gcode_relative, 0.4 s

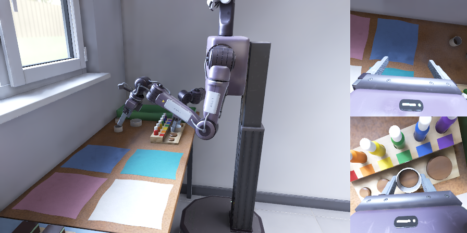R 312 -131 37, 26 -7 -96, -27 -96 0, 63. L 528 171 186, 50 -1 -87, 0 -100 1, 110. Base. Camera 109 1301 606, 14 -94 -33, -99 -15 1

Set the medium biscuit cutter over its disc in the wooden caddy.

T1 G91 G1 X0.0 Y0.0 Z0.0 A0.0 B0.0 C0.0 S77.8
